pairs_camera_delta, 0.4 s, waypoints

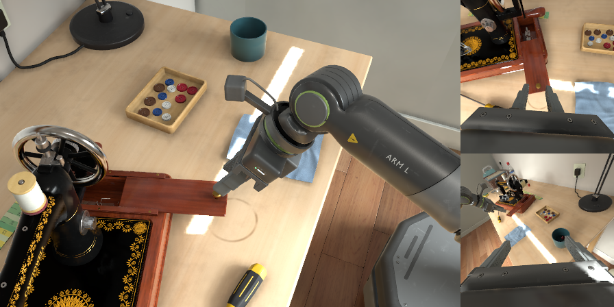R 182 -388 872, -66 75 3, -54 -50 68, 110. L -3 34 688, -54 46 70, 33 -65 69, 33. Camera 1419, 0 -63 -78

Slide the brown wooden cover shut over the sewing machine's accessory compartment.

R: rotation rx=+0.0 ry=-0.1 rz=+0.0 | L: position x=-14 y=+24 z=+33 rotation rx=+6.0 ry=+1.2 rz=-21.1
